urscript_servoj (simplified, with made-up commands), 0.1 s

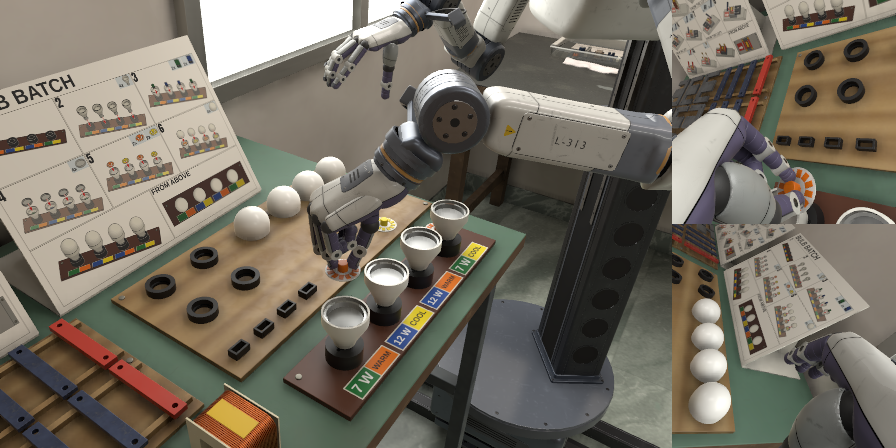R joints 14 13 -46 128 -2 -75 25, 449 29 988, 30 16 -94, 83 44 34, 96, tips 15 -12 123, 21 106 124, 4 106 125, -13 107 122, -28 104 102. L joints -9 57 15 102 54 -62 6, 483 509 946, 0 0 -100, -100 -6 0, 2, tips 15 -34 125, 16 -57 126, 6 -44 67, -10 -41 59, -21 -40 53. Torso joints 781. Base. Camera 489 1061 1358, 0 -84 -55, -100 -1 1
right: servoj([0.2461, 0.2214, -0.7993, 2.2320, -0.0426, -1.3160, 0.4357])
right: rq_move(0)
right: set_thumb([0.015, -0.012, 0.123])
right: set_index([0.021, 0.106, 0.124])
right: set_middle([0.004, 0.106, 0.125])
right: set_ring([-0.013, 0.107, 0.122])
right: set_little([-0.028, 0.104, 0.102])
left: servoj([-0.1621, 0.9922, 0.2541, 1.7778, 0.9498, -1.0899, 0.1120])
left: rq_move(251)
left: set_thumb([0.015, -0.034, 0.125])
left: set_index([0.016, -0.057, 0.126])
left: set_middle([0.006, -0.044, 0.067])
left: set_ring([-0.010, -0.041, 0.059])
left: set_little([-0.021, -0.040, 0.053])
set_torso([0.781])
set_base([0.000, 0.000, 0.0000])

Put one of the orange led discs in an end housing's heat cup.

right: servoj([0.2464, 0.2215, -0.7993, 2.2320, -0.0430, -1.3169, 0.4356])
left: servoj([-0.1831, 1.0145, 0.3025, 1.6832, 1.0288, -1.0582, 0.0024])
left: rq_move(255)
left: set_thumb([0.016, -0.041, 0.123])
left: set_index([0.017, -0.050, 0.124])
left: set_ring([-0.010, -0.042, 0.058])
left: set_little([-0.021, -0.041, 0.054])
